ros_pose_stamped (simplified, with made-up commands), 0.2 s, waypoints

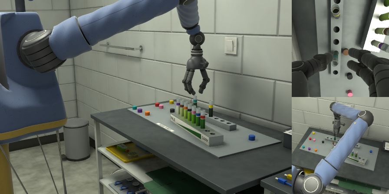R 852 -180 154, -2 0 -100, -99 11 1, 32, tips 0 -28 177, 15 26 178, -15 27 178. Camera -297 -1522 523, 52 83 -22, 84 -54 -3
pose: {position: {x: 0.8519, y: -0.1803, z: 0.1540}, orientation: {x: 0.666, y: -0.746, z: -0.003, w: 0.007}}
gripper: {position: 0.0317}
thumb: {thumb_x: 0.0000, thumb_y: -0.0277, thumb_z: 0.1767}
index: {index_x: 0.0152, index_y: 0.0263, index_z: 0.1782}
middle: {middle_x: -0.0152, middle_y: 0.0266, middle_z: 0.1780}

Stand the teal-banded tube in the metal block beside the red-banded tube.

pose: {position: {x: 0.8676, y: -0.1579, z: 0.1473}, orientation: {x: 0.672, y: -0.740, z: 0.001, w: 0.004}}
gripper: {position: 0.0318}
thumb: {thumb_x: 0.0000, thumb_y: -0.0276, thumb_z: 0.1766}
index: {index_x: 0.0152, index_y: 0.0265, index_z: 0.1781}
middle: {middle_x: -0.0152, middle_y: 0.0264, middle_z: 0.1780}
